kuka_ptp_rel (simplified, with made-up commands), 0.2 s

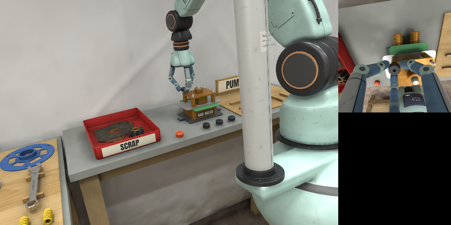R joints -11 21 105 -2 47 139, 454 86 111, -1 0 -100, -60 -80 1, 27, tips 0 -21 147, 18 11 146, -19 10 147. Torso joints 280. Base. Camera -411 515 408, 86 -35 -38, -41 -91 -9

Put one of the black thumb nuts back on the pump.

PTP_REL {A1 0.06, A2 0.06, A3 -0.11, A4 0.06, A5 0.18, A6 -25.71}
GRIP(35.4)
SET_thumb({thumb_x 0.0, thumb_y -2.1, thumb_z -0.5})
SET_middle({middle_x -1.3, middle_y 1.2, middle_z -0.5})
